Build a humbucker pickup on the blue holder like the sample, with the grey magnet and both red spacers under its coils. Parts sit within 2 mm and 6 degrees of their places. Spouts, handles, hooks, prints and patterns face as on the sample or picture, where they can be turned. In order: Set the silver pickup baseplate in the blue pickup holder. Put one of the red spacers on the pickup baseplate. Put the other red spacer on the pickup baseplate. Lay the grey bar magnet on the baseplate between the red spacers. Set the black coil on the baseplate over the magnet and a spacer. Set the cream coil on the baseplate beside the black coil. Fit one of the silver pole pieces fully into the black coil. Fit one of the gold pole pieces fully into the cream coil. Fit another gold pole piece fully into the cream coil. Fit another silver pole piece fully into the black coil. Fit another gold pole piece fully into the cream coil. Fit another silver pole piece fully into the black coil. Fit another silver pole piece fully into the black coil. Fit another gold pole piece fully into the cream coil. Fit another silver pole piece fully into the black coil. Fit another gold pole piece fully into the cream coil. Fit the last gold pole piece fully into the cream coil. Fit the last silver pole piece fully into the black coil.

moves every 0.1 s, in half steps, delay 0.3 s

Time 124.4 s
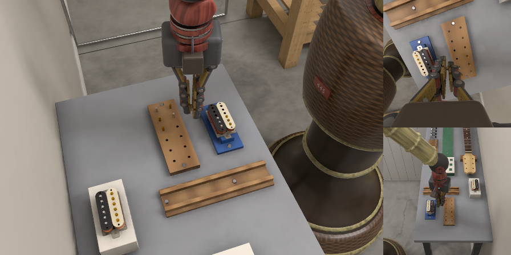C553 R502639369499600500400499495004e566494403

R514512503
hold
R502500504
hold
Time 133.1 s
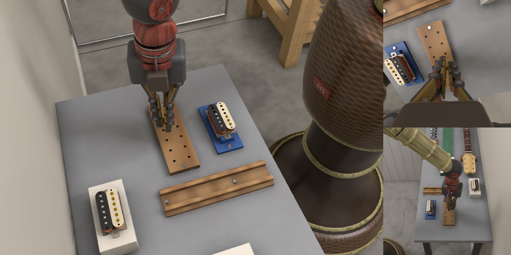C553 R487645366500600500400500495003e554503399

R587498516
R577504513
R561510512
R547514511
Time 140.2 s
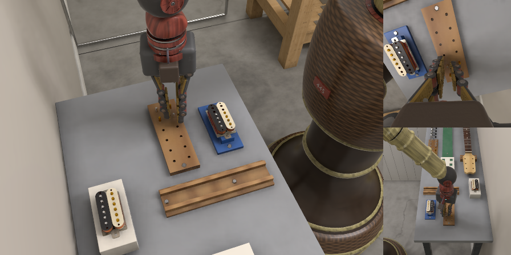C553 R490651374501600500400501494013e555502403

hold
hold
R502496502500500500487
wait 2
R500498504
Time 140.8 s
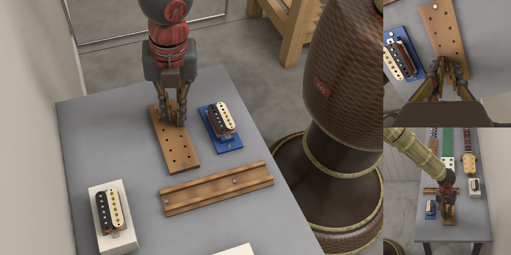C553 R491653374500600500400500494013e554504402

hold
hold
hold
hold
hold
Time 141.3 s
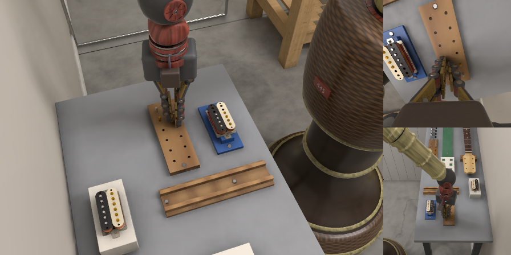C553 R490653374500600500400500494004e554504402

hold
R502488502
R502476502
R502458502
R508446501
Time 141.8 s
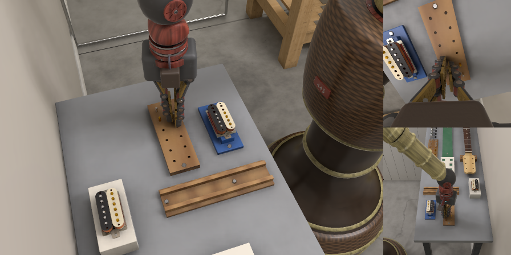C553 R490653374500600500400500494004e554504402

R530442498
R558448496
R572466495
R574488495
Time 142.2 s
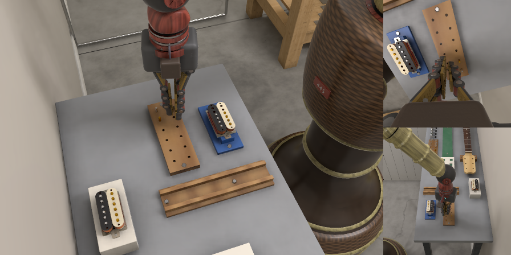C553 R491646374500600500400500494004e558500403

R564506494
R546512497
R528514500
R514512501
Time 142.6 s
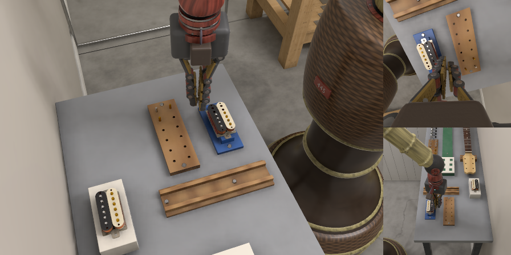C553 R505639373499600500400499494004e569493405

R504506502
hold
hold
hold
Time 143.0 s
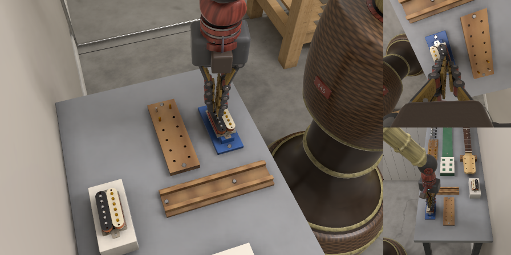C553 R511642372500600500400500494004e571492404

R502498502
R502502502
R502504502
R500504502
R500502502
